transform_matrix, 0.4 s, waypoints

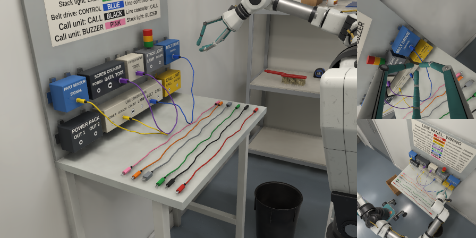R 716 -467 256, 74 16 -65, -63 -14 -76, 18, tips 0 -15 199, 13 8 200, -13 8 199. Base. Camera -56 759 584, 54 -73 -41, -81 -58 -4
matrix: 0.212 -0.634 0.744 0.716 -0.977 -0.139 0.159 -0.467 0.002 -0.760 -0.649 0.256; gripper: 0.018; thumb: 0.000 -0.015 0.199; index: 0.013 0.008 0.200; middle: -0.013 0.008 0.199
base: 0.000 0.000 0.000

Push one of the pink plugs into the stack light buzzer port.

matrix: 0.456 -0.579 0.676 0.634 -0.890 -0.293 0.349 -0.389 -0.004 -0.761 -0.649 0.241; thumb: 0.000 -0.016 0.199; index: 0.013 0.008 0.199; middle: -0.014 0.009 0.200
